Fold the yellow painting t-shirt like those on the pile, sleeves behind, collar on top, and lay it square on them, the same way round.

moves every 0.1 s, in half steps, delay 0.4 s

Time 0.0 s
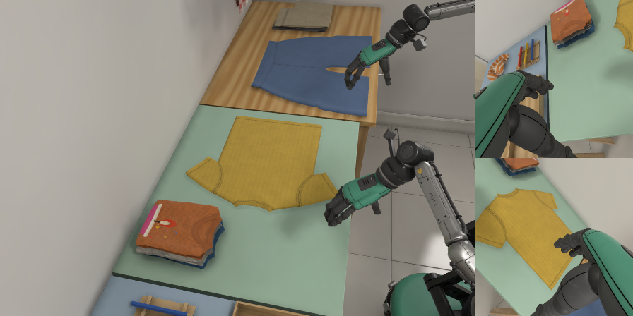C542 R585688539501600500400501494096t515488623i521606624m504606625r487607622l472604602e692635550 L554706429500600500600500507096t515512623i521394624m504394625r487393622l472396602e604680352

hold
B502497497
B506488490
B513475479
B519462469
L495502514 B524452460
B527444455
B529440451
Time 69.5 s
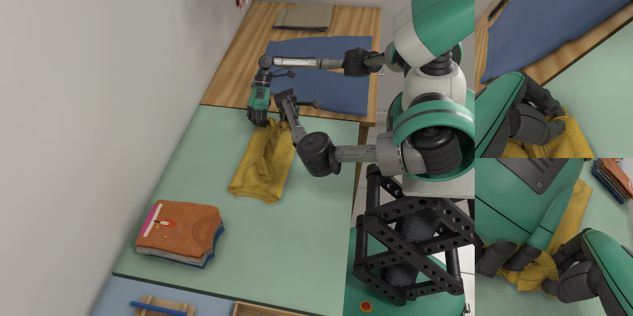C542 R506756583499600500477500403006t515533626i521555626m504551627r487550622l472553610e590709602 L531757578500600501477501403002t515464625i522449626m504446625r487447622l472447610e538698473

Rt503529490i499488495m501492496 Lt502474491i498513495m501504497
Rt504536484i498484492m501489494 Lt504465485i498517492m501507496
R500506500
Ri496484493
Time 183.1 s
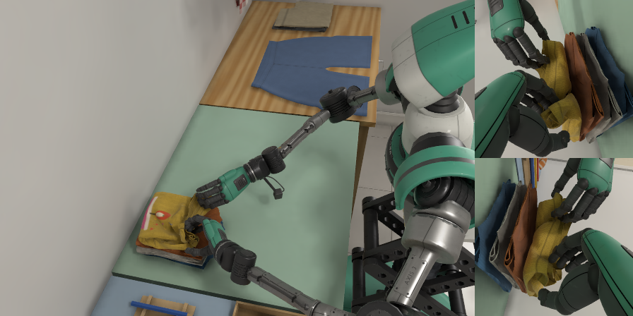C542 R462735472415549520466477409041t515519624i521575625m504575625r487575622l472577609e565713548 L453735432416550520486517402041t515481624i521425626m504425625r487426622l473423609e554696350

R530498498498502490500e503490516 L528498487498500490500
R530498498496502491500 L528496489498500490500
R530496498496500489500 L528496489498500490500
R530494498498500488500 L528494489496500489500e509466484
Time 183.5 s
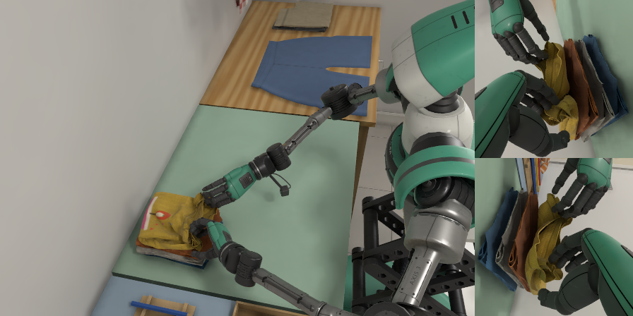C542 R467735472418554519464478409041t515519624i521575625m504575625r487575622l472577609e566712551 L457735429418554519487516402041t515481624i521425626m504425625r487426622l473423609e556691347

R530490498498500488500 L528492489496500489500e508466486
R532490498498500488500 L528488489498500488500e510472488
R530486498497500486500 L529488491497500486500e510476490
R530486498497500486500 L526486489497500486500
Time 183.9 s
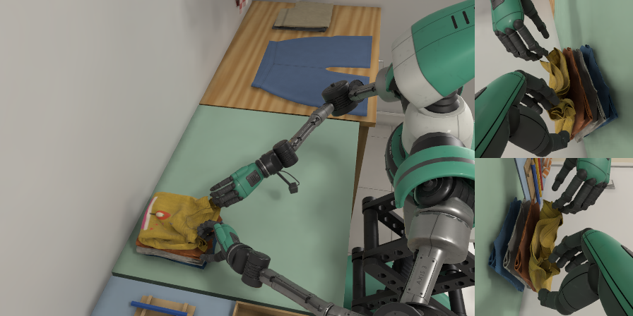C542 R474734471423561519462479410041t515519624i521575625m504575625r487575622l472577609e567710554 L464734426423561518489515402041t515481624i521425626m504425625r487426622l473423609e558685343

R527484501495500487500 L524484489495502487500
R527482503495500487500 L524482489495502487500
R525478505497500486500 L522478490497500484500
R526474507497500484500 L521474490497500484500
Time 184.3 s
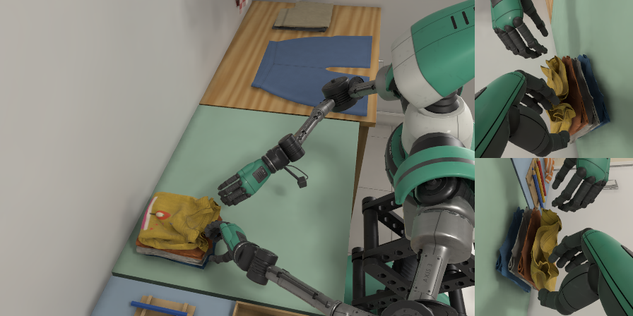C542 R481732471429568517460481410041t515519624i521575625m504575625r487575622l472577609e567708557 L469732424429568517490514401041t515481624i521425626m504425625r487426622l473423609e561680341

R526472509497500484500 L521472490497500484500
R525468512497500484500 L519468492495500485500
R523470512497500484500 L517470491495500485500
R514478508 L511478494
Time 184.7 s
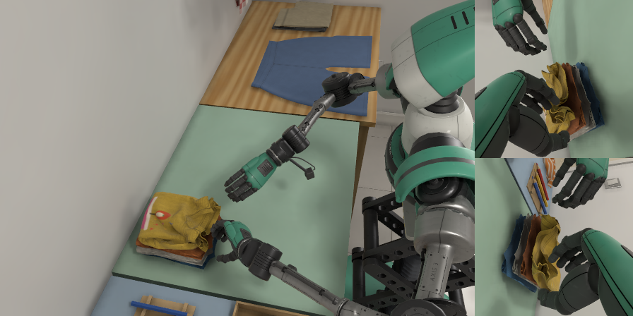C542 R486728472436575515459483411041t515519624i521575625m504575625r487575622l472577609e567705559 L474728422436575515491513401041t515481624i521425626m504425625r487426622l473423609e563676339

R507492503499500494500 L506492497499500496500
hold
hold
hold
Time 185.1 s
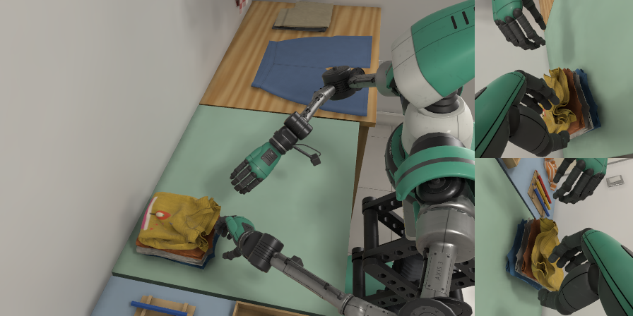C542 R490723474442580514457485411041t515519624i521575625m504575625r487575622l472577609e567701562 L478723420443581514492511401041t515481624i521425626m504425625r487426622l473423609e565674338

hold
R497500505496502499500 L496500499503498495500
R493500507491504496500 L491500498506496489500
R490500512486506490500 L487500494507492484500
R488500514483506487500 L484498493509490482500
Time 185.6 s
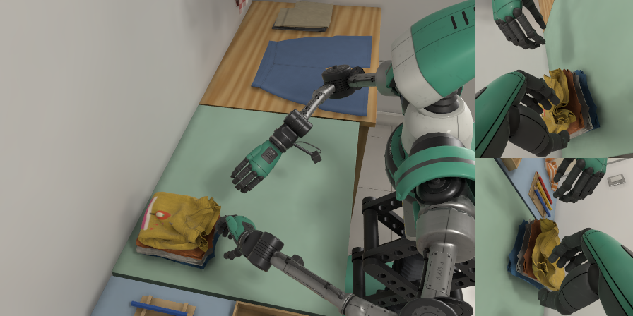C542 R490723474443581514457485411041t515519624i521575625m504575625r487575622l472577609e567701562 L478723420443581514492511401041t515481624i521425626m504425625r487426622l473423609e565674338

R487500517479506486500 L480498490512490479500
R485500517477506486500 L477500488516490475500
R483502519477506486500 L477502488516488475500
R483502519477506486500 L479502488516488477500
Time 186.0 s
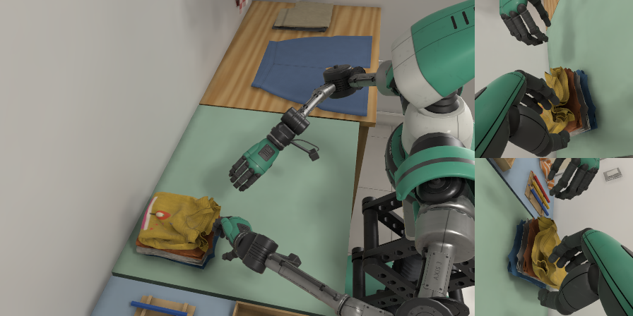C542 R489723476448585509453480414041t515519624i521575625m504575625r487575622l472577609e568701563 L475723419450585515498517401041t515481624i521425626m504425625r487426622l473423609e563675339

R487500517477506488500 L480502490514490479500
R489500516480504490500 L482500489515492481500
R490500514482504493500 L486500492512494486500
R492502512487502494500 L490500492510496490500
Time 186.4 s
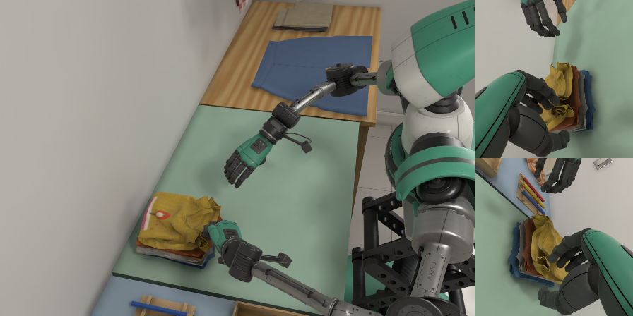C542 R486724479457590497447472420041t515519624i521575625m504575625r487575622l472577609e570701565 L472724417464591522509527404041t515481624i521425626m504425625r487426622l473423609e559677341

R497500505 L493500497
L498500498502500498500
hold
hold
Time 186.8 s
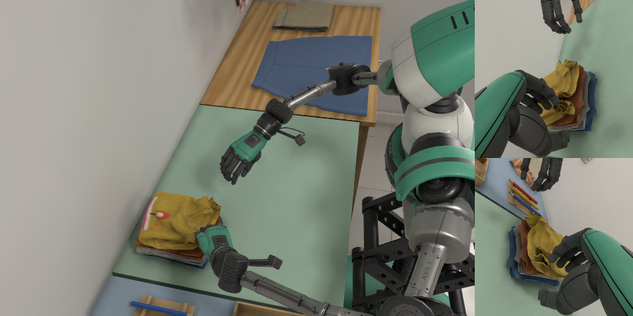C542 R484724481463592486443465425041t515519624i521575625m504575625r487575622l472577609e572701567 L469724416473592529517534408041t515481624i521425626m504425625r487426622l473423609e557679343

hold
Lt504498501i500496500
Lt529484498i501478499m500487503r500495501l500499500
Lt549463485i503458491m500462501r498476501l497492499
Lt546444468i505445477m500441490r497455494l493479495
Lt518438457i504459477m500444479r496444480l490466485
